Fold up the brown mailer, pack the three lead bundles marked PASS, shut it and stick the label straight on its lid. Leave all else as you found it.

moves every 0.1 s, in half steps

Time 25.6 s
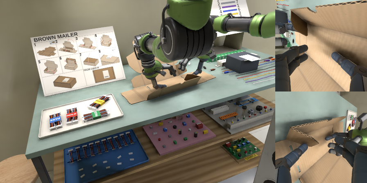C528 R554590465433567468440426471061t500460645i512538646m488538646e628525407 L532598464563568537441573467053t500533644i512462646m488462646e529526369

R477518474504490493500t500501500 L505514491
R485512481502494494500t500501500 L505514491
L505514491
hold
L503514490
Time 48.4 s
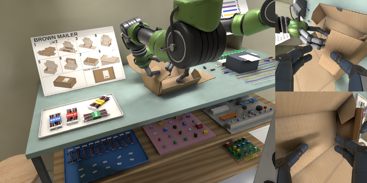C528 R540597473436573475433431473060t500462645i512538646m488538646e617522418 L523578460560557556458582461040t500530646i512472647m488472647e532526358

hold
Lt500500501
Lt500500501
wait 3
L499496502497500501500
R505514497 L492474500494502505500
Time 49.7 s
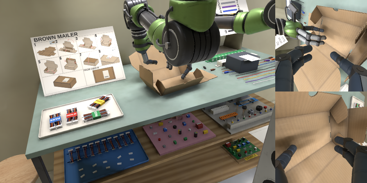C528 R543588473436572475433431473088t500433643i512538646m488538646e620523416 L522566462553572545440569460041t500530646i512472647m488472647e531526361

R553406512487514502500t500520502 L572530531492520533500
R564426518475528500500t500525502 L568562532495514522500t500499500
R578454524460544500500t500521501 L554588529496508511500
R585474529449554501500t500511500 L542602526
R585494529444560499500 L535610523
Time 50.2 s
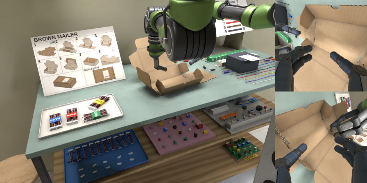C528 R558575478429566477431429509061t500460645i512538646m488538646e625524416 L534581468547580538429559463040t500529646i512472647m488472647e531526367

R577508528442562499500 L529608520
R562524523442562499500 L521594513502500501500
R547540519444562499500 L513574506
R531552514444564499500 L506552502
R522560511444564499500 L503538499
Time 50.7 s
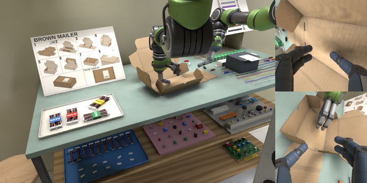C528 R568582483420558486448445565060t500461645i512538646m488538646e628523421 L538598471546580538429559463040t500529646i512472647m488472647e531525371

R518566508442564499500 L501530498
R517564505446560500500 L501526498
R513546504461542498500 L501522498t500504501
R508524500479522500500 Lt500507502
Lt500510503
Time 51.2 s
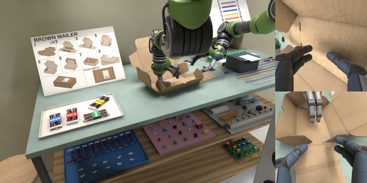C528 R571592484417556495473468591060t500461645i512538646m488538646e629521426 L537601470546580539428559463032t500521643i512472647m488472647e531525372

R500502500 Lt500512504
Lt500514504
Lt500516504
R500498500 L506510500t500518505
Re502514492 Lt500520505e500510500
Re502526488 Lt500521505e501522496
Re503538484 Lt500522504e500534494
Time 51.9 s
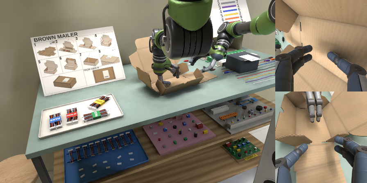C528 R571592484417556495474469591060t500461645i512538646m488538646e630523425 L537600471546580539428559463033t500523644i512472647m488472647e531527372

R500500500e503542484 Lt500523504e500538494
Re502540486 Lt500523504e500536494
R500502500 L503518499t500525503
Lt500525503
R499500502 Lt500526503
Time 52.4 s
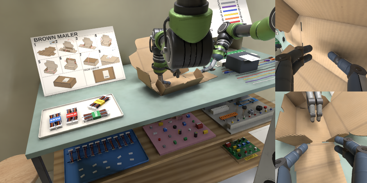C528 R571592484417556495474469591060t500461645i512538646m488538646e630529423 L538600471546580539428559463035t500524645i512472647m488472647e531533371

Lt500527503
Lt500528503
Lt500529502
Lt500530502
Lt500531502
Rt500497501i500503501m500504501 Lt500531502
Rt500480501i500520501m500520501 Lt500532502
Rt500461496i500543495m500538496
Rt500448485i500549488m500551487 Lt500533502
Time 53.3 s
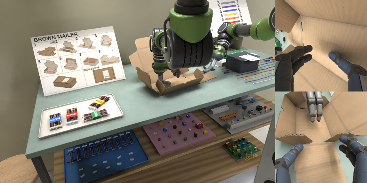C528 R571592484417556495474469591098t500442646i512558648m488556648e630529423 L538600471546580539428559463037t500526645i512472647m488472647e531533371

Rt500456480i500543482m500546481 Lt500533501
Rt500473484i500526485 Lt500534501
hold
Ri500506496 Lt500534501
hold
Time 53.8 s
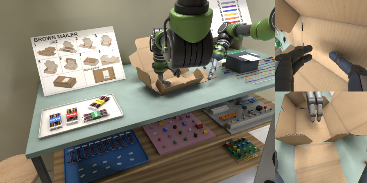C528 R571592484417555495474469591126t500398628i512602629m488602629e630529423 L538599471546580539428559463037t500527645i512472647m488472647e531533371

R495508503496500492500i500501499
R492522506487500481500
R489536509478500470500 L499522497499502497500t500535501
R489544509473500464500 Lt500535500
R484544505475500465500
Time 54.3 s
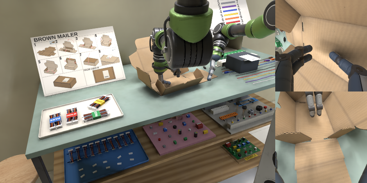C528 R570597485425565489471482594126t500398627i512602628m488602629e627527430 L538599471546580538428559463038t500527645i512472647m488472647e531533371

R476540497482498469500 L499524496501500498500
R468536490488496477500e467482540 L497524495
R460534486493496483500
R457526489495494488500
R463516493496492492500
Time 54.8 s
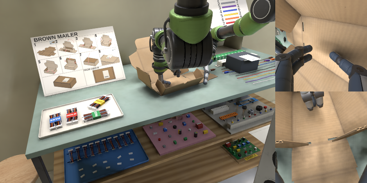C528 R565604484436575481467496594126t500398627i512602628m488602629e620522439 L538599471547580538429559463039t500528645i512472647m488472647e531533371

R465508498497488495500
R469504499499486497500
R475500500
R484500499500494500500
hold
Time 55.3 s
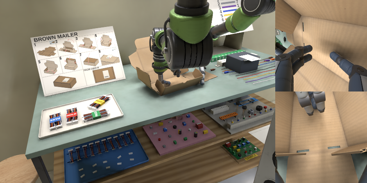C528 R560606483440576475460498591126t500397627i512602628m488602629e614516446 L538599471546580538429559463039t500528645i512472647m488472647e531533371

Lt500532501
hold
hold
R492498498t500509506i500490506m500490506 Lt500531501
R492496498t500513510i500486509m500487509
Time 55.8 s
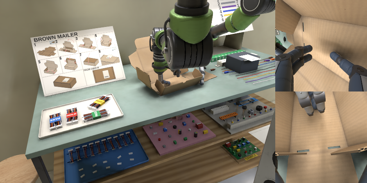C528 R560605483440576475459498591126t500401629i512599631m488597632e614516447 L538599471546580538428559463040t500529645i512472647m488472647e531533371

R493494496501498498500t500513509i500487508m500487508
R494494494t500499500i500501500m500489507 Lt500530501
R492494493t500497498i500502499m500490507
R492494493t500501500i500497502m500497501
R494492494t500511507i500488507m500492504
